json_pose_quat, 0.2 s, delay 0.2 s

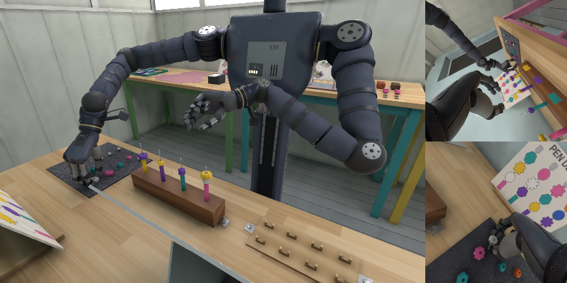R 563 -368 15, 0 0 -100, 97 22 0, 22, tips 15 27 125, 23 64 125, 6 63 125, -10 40 66, -21 39 60. L 408 -97 169, 96 -11 -26, 12 99 0, 28, tips 15 -25 124, 24 -69 126, 6 -68 125, -10 -40 66, -21 -39 60. Base. Camera 885 204 407, -79 -42 -46, -45 89 -3
{"right": {"position": [0.563, -0.368, 0.015], "rotation": [0.002, -0.623, -0.782, 0.001], "gripper": 0.022, "thumb": [0.015, 0.027, 0.125], "index": [0.023, 0.064, 0.125], "middle": [0.006, 0.063, 0.125], "ring": [-0.010, 0.040, 0.066], "little": [-0.021, 0.039, 0.060]}, "left": {"position": [0.408, -0.097, 0.169], "rotation": [0.608, 0.048, 0.792, -0.035], "gripper": 0.028, "thumb": [0.015, -0.025, 0.124], "index": [0.024, -0.069, 0.126], "middle": [0.006, -0.068, 0.125], "ring": [-0.010, -0.040, 0.066], "little": [-0.021, -0.039, 0.060]}, "base": [0.000, 0.000, 0.000]}

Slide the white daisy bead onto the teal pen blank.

{"right": {"position": [0.563, -0.368, 0.027], "rotation": [0.001, -0.623, -0.782, 0.001], "gripper": 0.005, "thumb": [0.016, 0.035, 0.123], "index": [0.024, 0.059, 0.125], "middle": [0.006, 0.059, 0.124], "ring": [-0.010, 0.041, 0.066], "little": [-0.021, 0.040, 0.059]}}
